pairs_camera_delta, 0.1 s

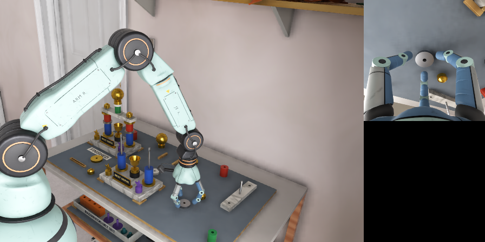R 9 281 1127, -6 91 41, 61 -29 74, 56, tips 0 -36 146, 31 18 146, -31 18 147. Base. Camera 754, 6 -91 -41

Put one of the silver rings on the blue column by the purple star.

position x=-1 y=+10 z=+5 rotation rx=+0.0 ry=+0.1 rz=-0.1 grip=-8 thumb thumb_x=+0 thumb_y=+4 thumb_z=+0 index index_x=-4 index_y=-2 index_z=+0 middle middle_x=+4 middle_y=-2 middle_z=+0 | base forward=+0 left=+0 turn_left=+0.0
